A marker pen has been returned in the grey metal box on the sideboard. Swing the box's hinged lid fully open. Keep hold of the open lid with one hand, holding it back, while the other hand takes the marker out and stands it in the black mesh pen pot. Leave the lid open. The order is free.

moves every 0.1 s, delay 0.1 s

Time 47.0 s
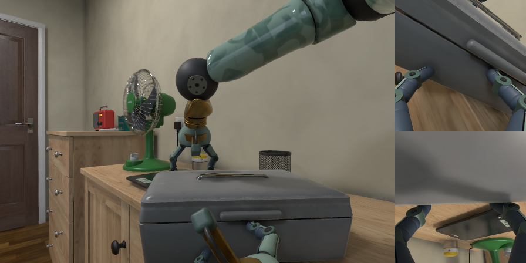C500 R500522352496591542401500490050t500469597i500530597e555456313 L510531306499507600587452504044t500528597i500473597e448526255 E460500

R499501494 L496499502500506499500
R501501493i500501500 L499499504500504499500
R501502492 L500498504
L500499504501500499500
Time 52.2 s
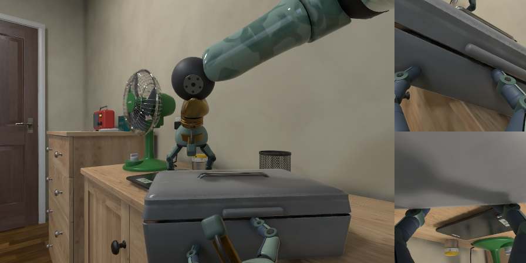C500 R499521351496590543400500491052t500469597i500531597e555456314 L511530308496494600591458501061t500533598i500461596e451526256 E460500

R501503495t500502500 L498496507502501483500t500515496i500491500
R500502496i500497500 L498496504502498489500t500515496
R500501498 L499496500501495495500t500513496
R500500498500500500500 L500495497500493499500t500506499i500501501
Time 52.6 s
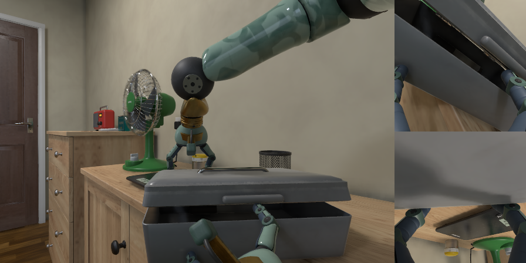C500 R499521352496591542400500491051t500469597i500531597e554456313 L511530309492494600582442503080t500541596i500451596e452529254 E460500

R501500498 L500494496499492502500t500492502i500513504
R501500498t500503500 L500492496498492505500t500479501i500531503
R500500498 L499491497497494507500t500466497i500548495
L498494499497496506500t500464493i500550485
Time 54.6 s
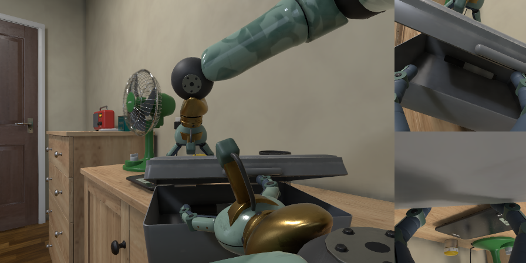C500 R498521353496591542400500491050t500469597i500531596e554456314 L509519309484503599594470516079t500549594i500458597e455524259 E460500

L496495508498517507500t500488503e472465510
R501499499 L496496508498517507500t500488503e473461509
R500498500 L497496505498517507500t500488502e477459507
R500498501 L498496502499517507500t500487502e481457505
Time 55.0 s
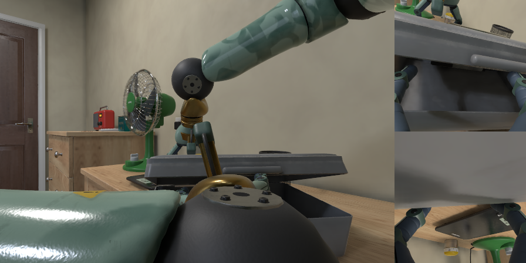C500 R499521353496591542400500491051t500469597i500531596e554456314 L508517312509506599598482492076t500545596i500458597e443510262 E460500

R500497502 L499495499500516506500e485459503
R500497502t500501500i500500501 L501495497501516504500e487465500
R500497501 L501496497501511502500t500498501e492477499
L500497497t500501500
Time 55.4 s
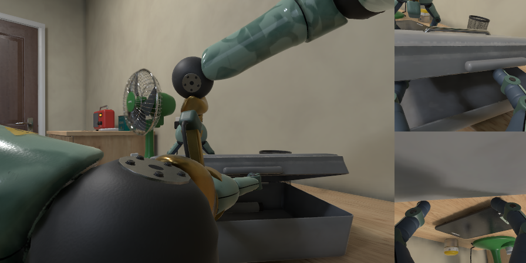C500 R499520354496591542400500491052t500468597i500531596e554456314 L509516311530507595595489470065t500534597i500458597e437493264 E460500

Ri500499500 Lt500504500
Lt500506499
Rt500495500i500504500 L499499499500501500500t500503499i500503500
R500492499499502501500t500487500i500513500 L497498498499504496500t500490499i500512500
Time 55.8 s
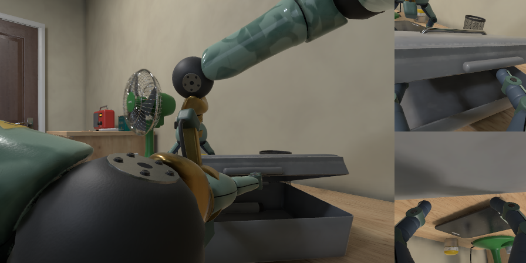C500 R499520355496591542400500491050t500469597i500530597e554456314 L509516311534507594594489467068t500537597i500458597e436491263 E460500

R500482499498504502500 L495496497497508491500i500512500
R503476496497508503500 L494495497495508487500i500512500
R507473492496512504500 L494494499493504484500t500496500i500512500
R513472486495514505500 L495494501491501483500t500497500i500512500
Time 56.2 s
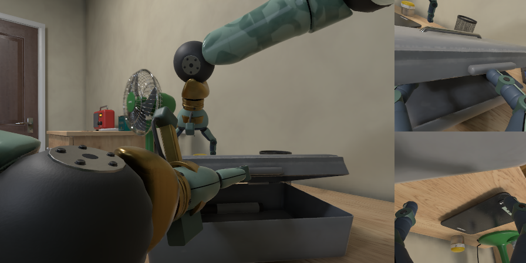C500 R500513354497592539400496500075t500457597i500543597e556454312 L507514311544506590587473459046t500528596i500472597e431492260 E460500

R518472481495515506500t500499500 L496495501491500483500t500497500i500505500
R521473477495515506500 L496496501492499483500t500495500i500505500
R522475475495515505500 L495496502492498483500
R522477471495514505500 L495496502492499483500t500495500i500501500
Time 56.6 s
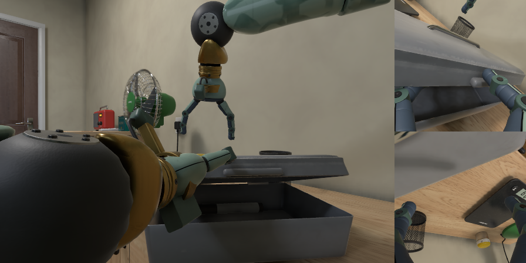C500 R506503347496594533403489520077t500456597i500543597e565454307 L506513311545506589579450464035t500524597i500479597e427497257 E460500

R523480468495514506500 L495497501492499483500t500497499i500505499
R526481464495515506500 L495498501491499483500t500490497i500516495
R528482460494515505500 L495498501492499484500t500484494i500526489
R524485463495513504500 L495499501493498485500t500501501i500498501
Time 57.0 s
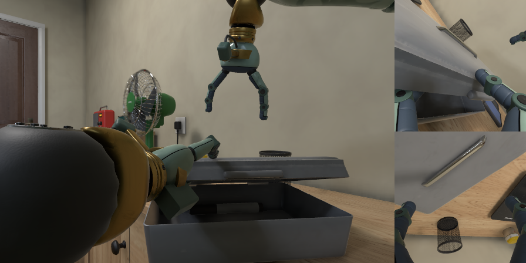C500 R518493332495596526412483544077t500456597i500543597e577462301 L503512313545506589561425475018t500516595i500487595e425502254 E460500

R519488470496510504500e511527497 L497499500494498487500i500490503
R517490474497510504500e513504484 L497499501494498489500t500507502i500486504
R516491477496512504500e517484470 L496496501493498487500t500503501i500490502
R515492480495514505500e516483468 L496491501492498485500t500501500
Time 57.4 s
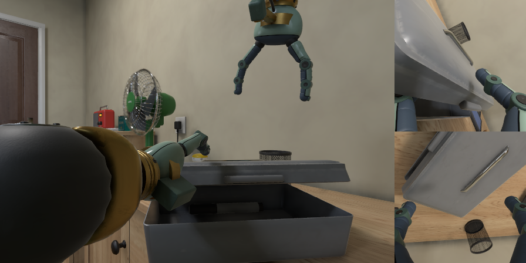C500 R526488319493598521422481559077t500456597i500543597e584472297 L502512314543506590545412484029t500519596i500480597e424507252 E460500

R510495487495514506500 L496485504491498483500t500499500
R506497494495514506500 L496480506491498483500i500502500
R504497497495514505500 L495474508492498483500i500504500
R503497497495514505500 L493470511492497483500i500505499
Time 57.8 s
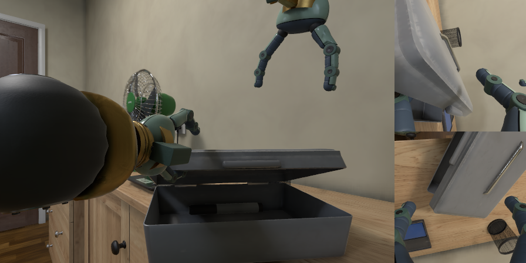C500 R530487315489598515435481574077t500456597i500543597e589467286 L500506316542507590525403496034t500519596i500475598e424508252 E460500

R503498497495514506500 L491470514492498485500i500507499
R503498498495515506500 L490471516494499487500i500507499
R502498498495515505500 L490473518497499492500i500507499
R501499498495514505500 L491476521i500507499
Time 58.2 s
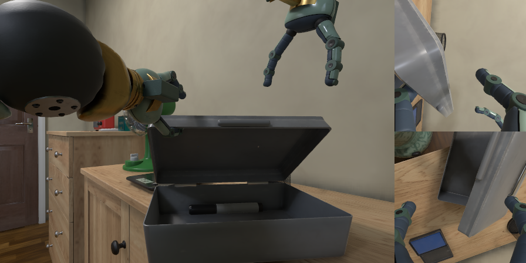C500 R531486314483598510457483589077t500456597i500543597e591466282 L496493324541507591500400508030t500519596i500478597e424502253 E460500

R498503501495514506500 L491479523i500507499
R495507505495515506500 L491482525i500506499
R490513511495514505500 L491486527i500507499
R486519517495514505500 L491489528
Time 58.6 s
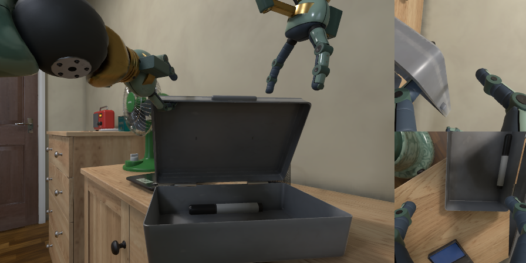C500 R530488316477597507479488597077t500456597i500543597e591465280 L492485335541507591499400508029t500519596i500480597e425493256 E460500

R483525521497510504500 L490492529
R480528523 L491494530i500507499
R480530523 L493498529500500500500
R481531523 L495502527
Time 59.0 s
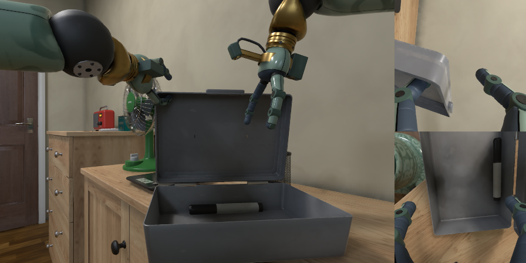C500 R522500326473596506490491599077t500456597i500543597e588467289 L488482348541507591499400508027t500519596i500481597e430487260 E460500

R484530519 L497505524
R487528515 L498506521
R491525510 L499506516i500502499
R494521505 L499505512i500497500
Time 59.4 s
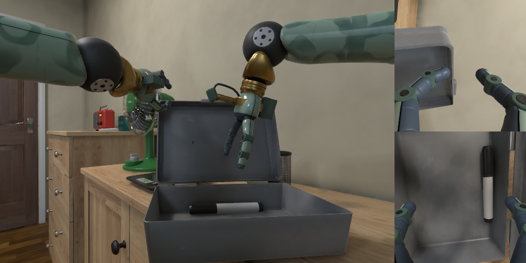C500 R515513334473596506490491599077t500456597i500543597e583476300 L487485359541507591499400508021t500519596i500487596e437484264 E460500

R497513502 L499503506i500495501
hold
hold
R500499498 L500499498
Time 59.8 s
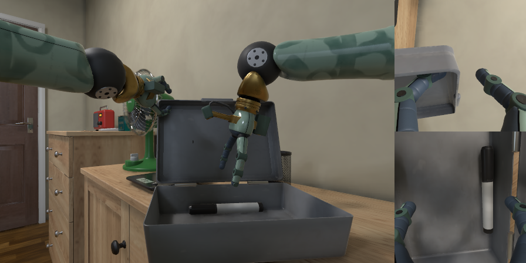C500 R514518336473596506490491599077t500456597i500543597e581479302 L487486362541507591499400508026t500519596i500482597e441483266 E460500

hold
R501500499 Lt500496500i500504500
R501509501 Lt500495500i500505500
R501521504 Lt500495500i500506500
R501526504 Lt500495500i500506500
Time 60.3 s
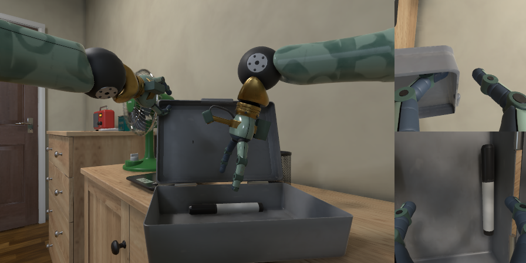C500 R515521336473596506490491599077t500456597i500543597e581479302 L487486362541507591499400508019t500515596i500485597e441483266 E460500

R500525502 Lt500495500i500506500
R500521501 Lt500495500i500506500
R500516500 Lt500495500i500501499
R500511499 Lt500495500i500500499
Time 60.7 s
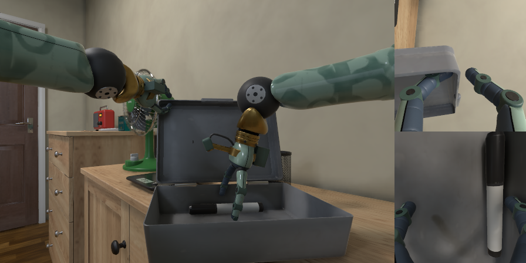C500 R515532338473596506490491599077t500456597i500543597e580481303 L487486362541507591499400509010t500509596i500489598e441483266 E460500

R500507499 L500499498t500495500
R500503496 Lt500495500
R501500493499500500500 Lt500497498i500508497
R501499490 Lt500494496i500515494
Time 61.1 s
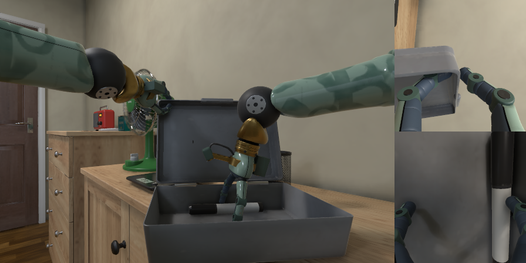C500 R515534338473596506490491599078t500456597i500544597e580481304 L487486362541507591499400508005t500504596i500488597e441483266 E460500

R501499489499500499500 Lt500491493i500521489
R501499488 Lt500491494
R501498488499500500500 Li500520490
R501494490i500497501
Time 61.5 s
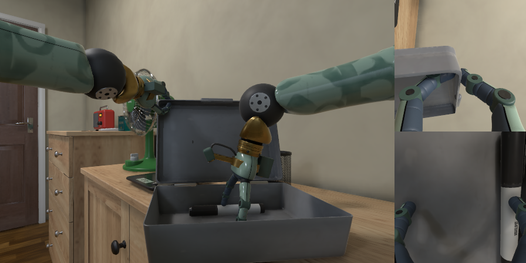C500 R515534333474596505490492599080t500456597i500546596e581479302 L487486362541508591499400509000t500502594i500491596e441483266 E460500

R501490492i500497501
R501491495i500499500
hold
hold
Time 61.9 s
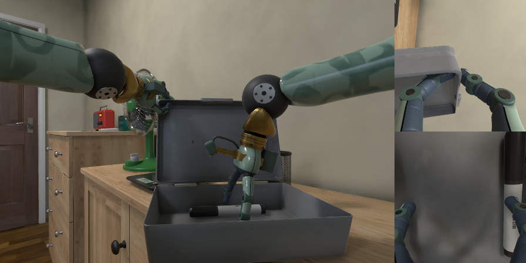C500 R516531331474596504490493599077t500456597i500543597e582476301 L487486362541508591499400509000t500502594i500491596e441483266 E460500

hold
R489497505
R479497511
R478500512499500500500
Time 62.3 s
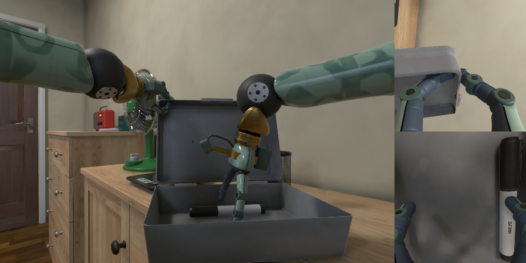C500 R512531333473596504490493599077t500456597i500543597e581479302 L487486362541508591499400509000t500501594i500491596e441483266 E460500

R481502510
R487505506499500500500
R493509502
R498509499
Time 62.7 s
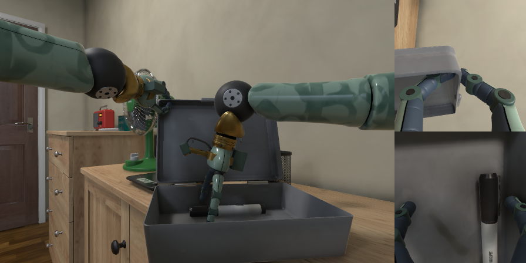C500 R505533337474596502490495599077t500456597i500543597e575492309 L487486362541508591499400509000t500501594i500491596e441483266 E460500

R500508498500500500500
hold
R500501499
hold
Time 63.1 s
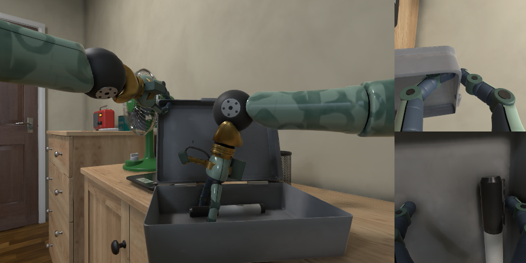C500 R505536337474596502490495599077t500456597i500543597e574494309 L487486362541508591499400509000t500501594i500491596e441483266 E460500

hold
Rt500505500i500495500
R500498499
R500498499501499500500i500495500
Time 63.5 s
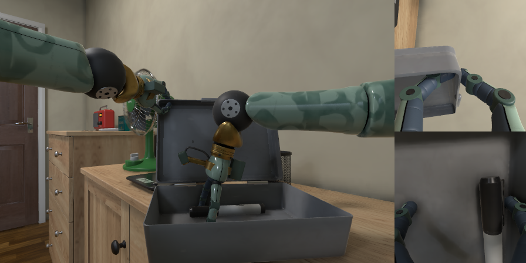C500 R505536337474596502490495599075t500457597i500542597e574494309 L487486362541508591499400509000t500501594i500491596e441483266 E460500

R500499499t500502500i500495500
Rt500502500i500495500 Lt500492496i500520489
R500499499500499500500t500502500i500495500
R500499500501499500500t500503500i500495500
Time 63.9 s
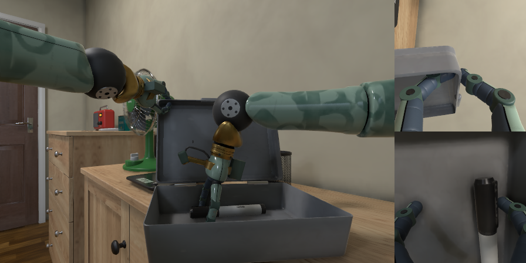C500 R505536337474596502489495599063t500462597i500535597e574494309 L487486362541508591499400509000t500502595i500491596e441483266 E460500

R500499500502499500500t500503500i500495500
R500499500501498500500t500503500i500495500
R500499500501498500500t500503500i500495500
R500499500t500503500i500495500
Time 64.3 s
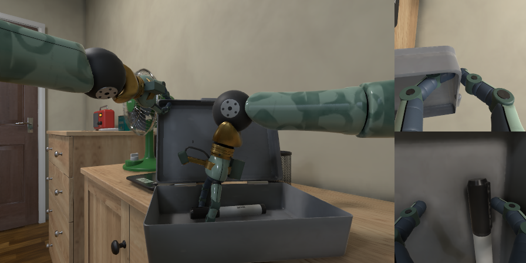C500 R505536337474596503487493599055t500465597i500530597e574494309 L487486362541508591499400509000t500501595i500491596e441483266 E460500

R500499500502498500500t500503500i500495500
R499499500t500504500i500495500
R500499500501499501500t500504500i500495500
R500499500501499501500t500504500i500495500
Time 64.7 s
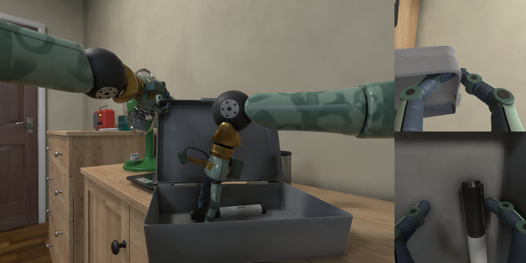C500 R505536338473596504484491598044t500469597i500524597e574495309 L487486362541508591499400509000t500501595i500491596e441483266 E460500

R500498500501498500500i500495500
R500498500501498500500t500503500i500495500
R500499500502499500500t500505500i500495500
R500499500502499500500t500505500i500495500
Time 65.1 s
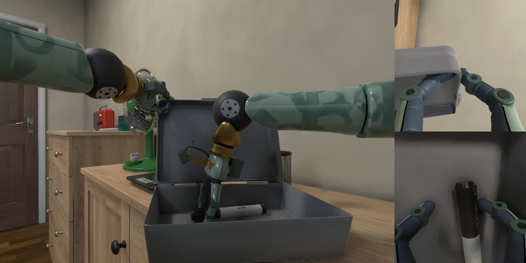C500 R505536339472596505482490598035t500473597i500519597e574494309 L487486362541508591499400509000t500501595i500491596e441483266 E460500

Rt500505500i500495500
R500499499501499500500t500506500i500495500
R500499500501498500500t500506500i500495500
Rt500506500i500495500
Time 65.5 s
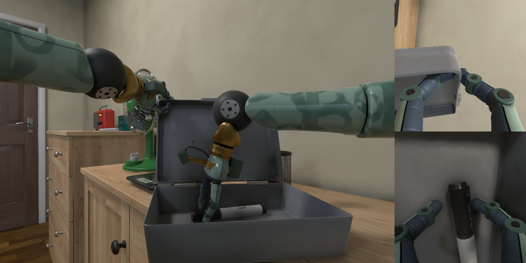C500 R505536339472596506481488597023t500480597i500513597e574494309 L487486362541508591499400509000t500501595i500491596e441483266 E460500

Rt500506500i500495500
R500499498t500506500i500495500
Rt500503499i500496499
Rt500508497i500487494
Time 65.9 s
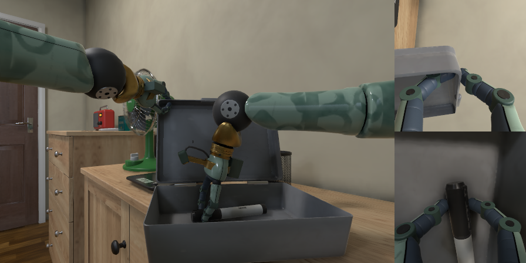C500 R505536339472596506480488597015t500485597i500511597e574495309 L487486362541508591499400509000t500501595i500491596e441483266 E460500

R500498498t500513494i500480489
R500491498t500514493i500479488
R500482497t500515493
R501473496
